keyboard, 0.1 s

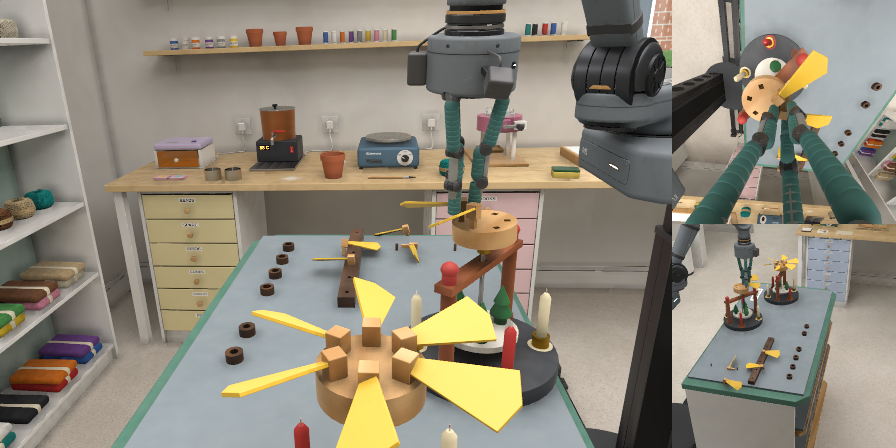R 152 189 612, 0 100 9, -69 6 -72, 16. Base. Camera 1256, -1 33 94, 100 4 0

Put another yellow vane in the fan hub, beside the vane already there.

> z13
